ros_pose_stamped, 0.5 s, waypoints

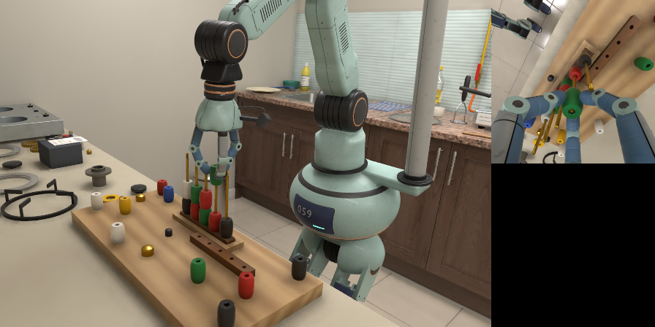R 448 37 190, -2 -6 -100, 100 7 -3, 22, tips 0 -19 146, 15 9 146, -18 10 146. Base. Camera 908 625 450, -64 -70 -31, -74 67 4
pose: {position: {x: 0.4478, y: 0.0369, z: 0.1900}, orientation: {x: 0.681, y: 0.731, z: -0.031, w: 0.012}}
gripper: {position: 0.0222}
thumb: {thumb_x: 0.0000, thumb_y: -0.0190, thumb_z: 0.1457}
index: {index_x: 0.0154, index_y: 0.0091, index_z: 0.1463}
middle: {middle_x: -0.0177, middle_y: 0.0100, middle_z: 0.1461}
base: {forward: 0.0000, left: 0.0000, turn_left: 0.000}

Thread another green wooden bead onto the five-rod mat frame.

pose: {position: {x: 0.4465, y: 0.0370, z: 0.1406}, orientation: {x: 0.682, y: 0.730, z: -0.029, w: 0.011}}
gripper: {position: 0.0070}
thumb: {thumb_x: 0.0000, thumb_y: -0.0128, thumb_z: 0.1429}
index: {index_x: 0.0063, index_y: 0.0055, index_z: 0.1422}
middle: {middle_x: -0.0062, middle_y: 0.0040, middle_z: 0.1411}
base: {forward: 0.0000, left: -0.0004, turn_left: 0.000}
